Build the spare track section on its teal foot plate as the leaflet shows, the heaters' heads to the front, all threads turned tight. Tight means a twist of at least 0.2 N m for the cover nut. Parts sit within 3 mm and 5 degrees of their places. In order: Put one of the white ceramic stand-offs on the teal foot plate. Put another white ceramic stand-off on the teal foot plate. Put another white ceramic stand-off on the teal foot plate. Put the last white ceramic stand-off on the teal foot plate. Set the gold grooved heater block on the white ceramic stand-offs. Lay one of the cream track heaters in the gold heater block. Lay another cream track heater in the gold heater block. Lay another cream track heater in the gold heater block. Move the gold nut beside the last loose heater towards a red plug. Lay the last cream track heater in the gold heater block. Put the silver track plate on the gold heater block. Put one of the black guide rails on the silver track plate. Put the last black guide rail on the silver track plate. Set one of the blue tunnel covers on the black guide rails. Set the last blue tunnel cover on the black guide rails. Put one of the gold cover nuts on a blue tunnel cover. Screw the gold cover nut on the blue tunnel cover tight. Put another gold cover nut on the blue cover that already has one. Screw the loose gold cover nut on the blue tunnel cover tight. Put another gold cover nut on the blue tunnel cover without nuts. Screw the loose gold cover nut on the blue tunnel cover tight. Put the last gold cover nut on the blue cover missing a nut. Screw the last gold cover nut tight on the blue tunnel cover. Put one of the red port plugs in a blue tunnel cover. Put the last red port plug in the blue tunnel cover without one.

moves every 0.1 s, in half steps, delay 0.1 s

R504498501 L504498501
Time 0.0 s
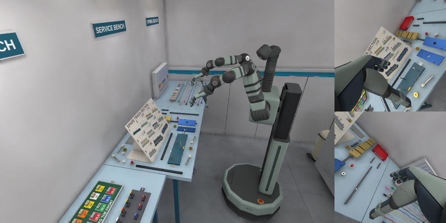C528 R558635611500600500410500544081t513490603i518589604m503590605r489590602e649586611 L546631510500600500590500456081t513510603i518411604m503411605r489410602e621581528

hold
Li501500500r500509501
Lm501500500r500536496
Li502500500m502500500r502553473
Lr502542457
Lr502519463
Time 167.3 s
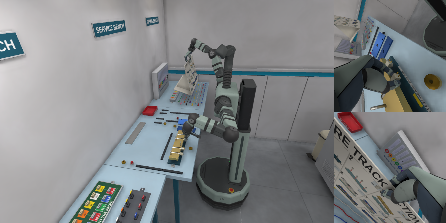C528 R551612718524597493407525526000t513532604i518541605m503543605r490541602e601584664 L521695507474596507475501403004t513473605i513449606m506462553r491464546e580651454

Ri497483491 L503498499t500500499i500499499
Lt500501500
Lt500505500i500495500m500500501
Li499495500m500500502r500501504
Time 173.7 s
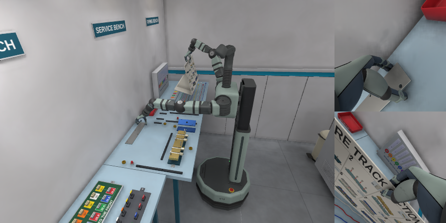C528 R552612719524597493407525526000t513532604i518541605m503543605r490541602e601584664 L433704583498600501596502473064t512499605i520423605m505422605r492466556e517649542

hold
hold
Lt500498500i500501500m500502500
Lt500495500i500505500m500505500
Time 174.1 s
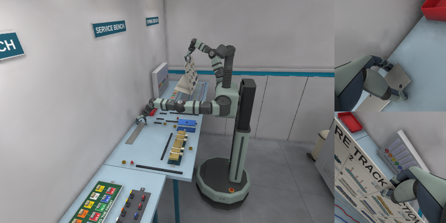C528 R552612719524597493407525526000t513532604i518541605m503542605r490541602e601584664 L433704583498600501596502473064t512499605i520423605m505422605r492466556e517649542

hold
Lt500495500i500505500m500505500
Lt500495500i500499500m500505500
Lt500495500i500499500m500505500
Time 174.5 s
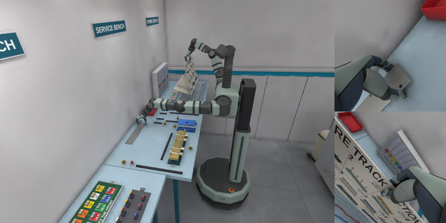C528 R552612719524597493407525526000t513532604i518541605m503543605r490541602e601584664 L433704583498600501596502473057t512496604i520426605m505426605r492466556e517649543

Lt500495500m500505500
Lt500498500i500501500m500501500
Lt500493500i500504500m500503500r500500498
Lt501489500i500506500m500505500
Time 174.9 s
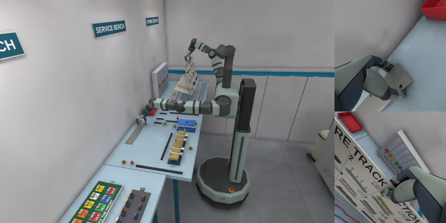C528 R552612719524597493407525526000t513532604i518541605m503543605r490541602e601584664 L433704583498600501596502473056t512495604i520426605m505426605r492466556e517649543

Lr500500497
Lt501489500m500506500
Li499505500r500500498
hold
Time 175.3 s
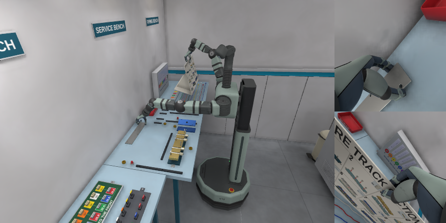C528 R552612719524597493407525526000t513532604i518541605m503543605r490541602e601584664 L433704583498600501596502473054t513494605i520427605m506427605r492466552e517649543

Lr500500498
hold
Li500505500r500500498
hold
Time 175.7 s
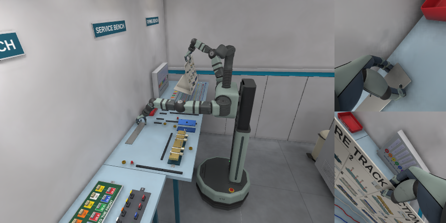C528 R552612719524597493407525526000t513532604i518541605m503543605r490541602e601584664 L433704583498600501596502473054t513494605i520427605m506427605r492466551e517648543

Lr500499498
L508504496t501487499i500506500m500507499r500499498
L517506494500508500500t501484499i499508500m500509499
L531506490500518500500t501484499r500499499
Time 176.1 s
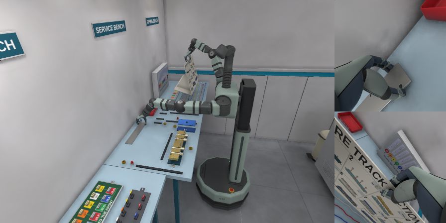C528 R552612719524597493407525526000t513532604i518541605m503543605r490541602e601584664 L434704583498600500596502472053t512493604i520427605m506427605r492465548e517649542

L542508486501522498500i499509500r500499499
L545508483501524498500m499510499
L544508480501524498500
L543508478501524498500
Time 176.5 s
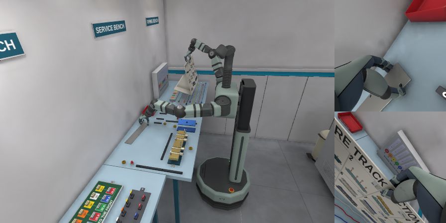C528 R552612719524597493407525526000t513532604i518541605m503543605r490541602e601584664 L442704580498600501589502455053t513492605i519426605m505426605r492464547e515651523

L541508477499524497500
L540508474499524497500
L538508474500524500500
L533508474500522500500t499486499i500510500
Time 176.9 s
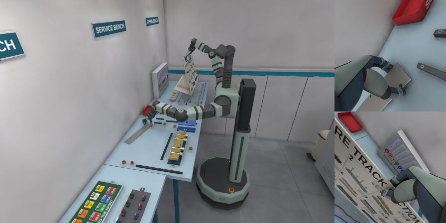C528 R552612719524597493407525526000t513532604i518541605m503543605r490541602e601584664 L448704577498600501582502442053t513492605i519426605m505426605r492464547e516652515

L522508481
L511508489499504497500
hold
Lt498485499m501510499
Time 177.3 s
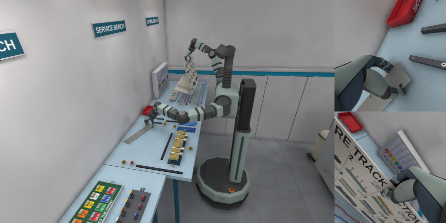C528 R552612719524597493407525526000t513532604i518541605m503543605r490541602e601584664 L452704574499600501577502436053t513492605i520426605m505427605r492464547e518652509

Lt498489499i500507500m501507499
L503504497t500496500i500502500m500502500
L503500497t501500500i500499500m499499500
hold
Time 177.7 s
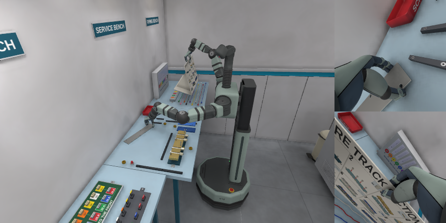C528 R551612719524597493407525526000t513532604i518541605m503543605r490541602e601584664 L452704574499600501577502436055t513494605i520426605m505426605r492464547e518652509

Lt501500500i500499500m500499500
Rt502524489i497482490m500499500 Lt500501500i500499500m500499500
Lt500503500i500496500m500496500
Lt500503500m500495500
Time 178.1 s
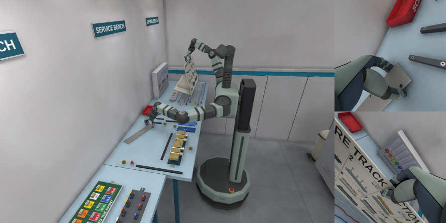C528 R552612718524597493407525526000t513532604i518541605m503543606r490541602e601584664 L452704574499600501577501436058t514495605i520424606m505425605r492464547e518652509

Li500498500
L503502499i500501500m500496500
L504508501500498500500
L504510501500496500500
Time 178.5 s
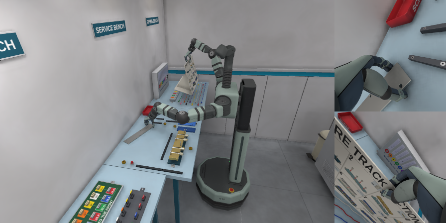C528 R552612718524597493407525526000t513532604i518541605m503543606r490541602e601584664 L452704574499600501577502436063t513497605i520422606m505421605r492464547e518652509

hold
Lm500499501
Lt502499500
hold
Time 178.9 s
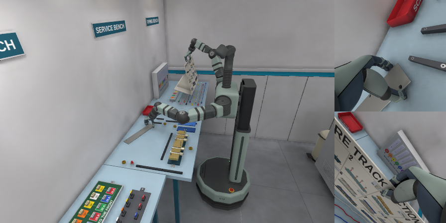C528 R552612718524597493407525526000t513532604i518541605m503543606r490541602e601584664 L452704575499600501578502438064t512498604i520423606m505421605r492464547e518652509

Lt501496500i500502500m501503501r500502508
Lt501494500i500504500m501505500
Li500504500
Lt500494500i500504500m500505500
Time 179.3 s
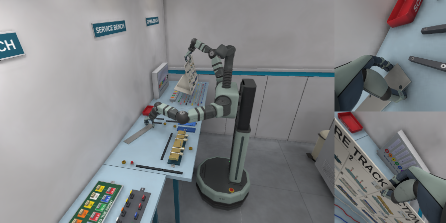C528 R552612719524597493407525526000t513532604i518541605m503543606r490541602e601584664 L452704575498600501578502438060t512497604i520426605m505423605r492466555e518652509

Li500504500m500505501
Lt501494501i500504500m500505501
Lt501499500i500499500m500505500
Li500499500m500505500
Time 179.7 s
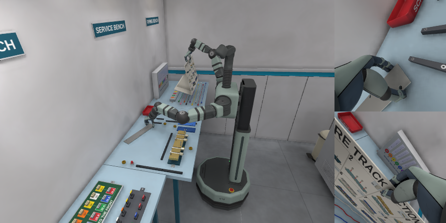C528 R552612719524597493407525526000t513532604i518541605m503543606r490541602e601584664 L452704575498600502578502438057t512496604i520428605m505425605r492466555e518652509

L503510497m500505500
Lm500505500
Ri497482491m500498499
Lm500505501
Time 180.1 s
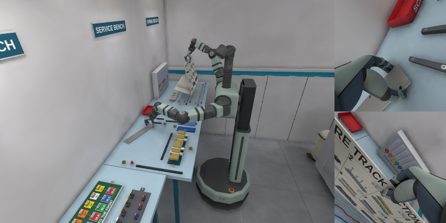C528 R552612719524597493407525526000t513532604i518542605m503543606r490541602e601584664 L452704575498600502578502438056t512497604i520427605m505428605r492466555e518652509

Lt501490501i500503500m500503500
Lt502473497i499512499m500511498r500500498
Lt504457490i499520497m500519495
Lt504454486i499521496m500521494r500500498
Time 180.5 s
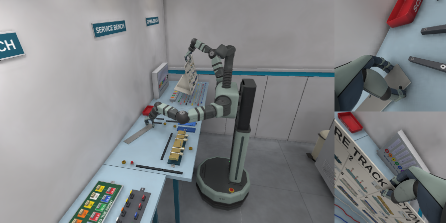C528 R552612719524597493407525526000t513532604i518542605m503543606r490541602e601584664 L452704575499600501578502438053t512494604i520429605m505429605r492466554e518652509

Lt505454486i498523496m499523494r500500498
Lt504457486i498521496m499520495r500500498
Lt505460486r500500498
Lt505460485i499518496m500520494r500500498
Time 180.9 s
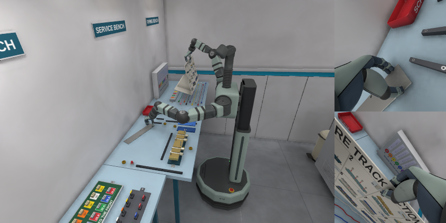C528 R552612719524597493407525526000t513532604i518542605m503543606r490541602e601584664 L452703575498600501578502438043t511488604i519434605m505432605r492466551e518652510

hold
Lr500500498
L503514497
L503508497
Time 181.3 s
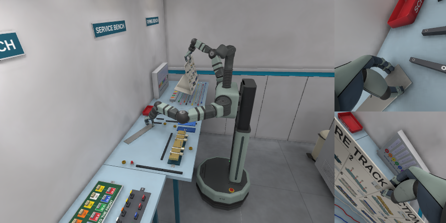C528 R552612719524597493407525526000t513532604i518542605m503543606r490541602e601584664 L452703575499600501578502438043t512488604i520434605m506432605r492466549e518652510

L503502497r500499498
L501494496503502499500
L502488494503502497500
L502480494506500496500
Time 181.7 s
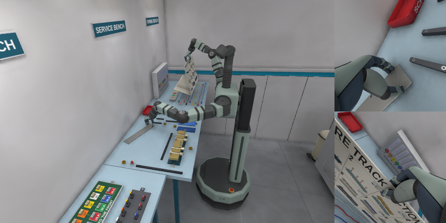C528 R551612719524597493407525526000t513532604i518542605m503543606r490541602e601584664 L452703575500600502578501438043t512488604i520434605m506431605r492465547e518652509

L501474496508500496500r500499500
L501472498508502496500
L501478498505502498500
hold
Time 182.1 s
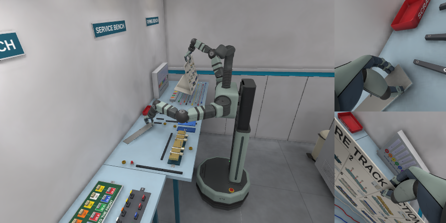C528 R551612718524597493407525526000t513532604i518542605m503543606r490541602e601584664 L452699574504600506578501438042t512488604i520434605m506431605r492464547e518649509

L503492499502500501500
hold
hold
hold
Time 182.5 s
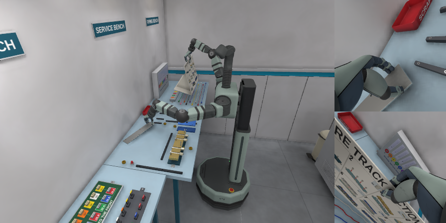C528 R551612718524597493407525526000t513532604i518542605m503543606r490541602e601584664 L452699574504600507578501438042t511487604i520434605m506431605r492464547e518649509

hold
L501496496
hold
hold
hold
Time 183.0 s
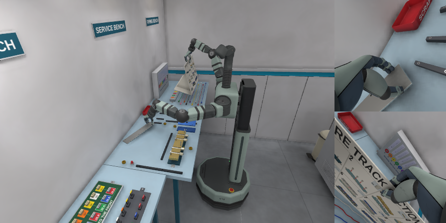C528 R551612719524597493407525526000t513532604i518542605m503543606r490541602e601584664 L452699574504600507578501438042t511487604i520434605m506431605r492464547e518649509

L507496505
L513496511
L517496517
L517496517
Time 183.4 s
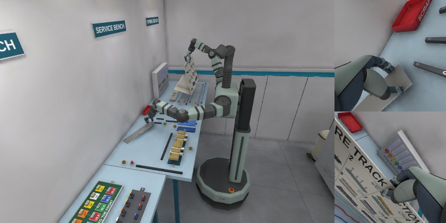C528 R551612718524597493407525526000t513532604i518542605m503543606r490541602e601584664 L453699576504600507578501438042t510487604i520434605m506431605r492464547e518649509

L517494517
L518494515
L516496515
L516498515
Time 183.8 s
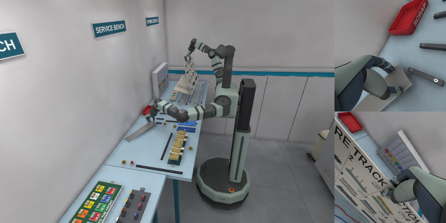C528 R551612718524597493407525526000t513532604i518542605m503543606r490541602e601584664 L456699579504600507578501438042t510487604i520434605m506431605r492464547e517650510

L514500514
L514502514
L510506508
L507508503
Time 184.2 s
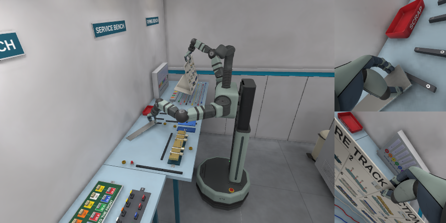C528 R551612718524597493407525526000t513532604i518542605m503543606r490541602e601584664 L458699582504600507578501438042t510487604i520434605m506431605r492464547e517650510

L504504500
Rt502523490i497481490m501497499r500497499
hold
hold
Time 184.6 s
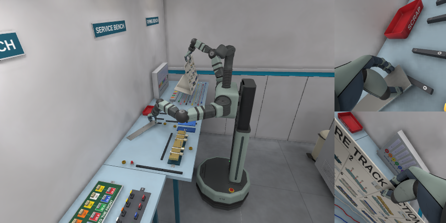C528 R552612718524597493407525526000t513531604i518541605m503542606r489541602e601584664 L459700583503600507578502438042t510487604i520434605m506431605r492464547e517651511

L501506496t506465489i499515498m498518495
Lt504482497i499504500m499508498r500501503
Lt503504501i500492501m499495500r500502506
Rt502524489m500497498r501496498 Lt503513500i500488500m499491500r500502506
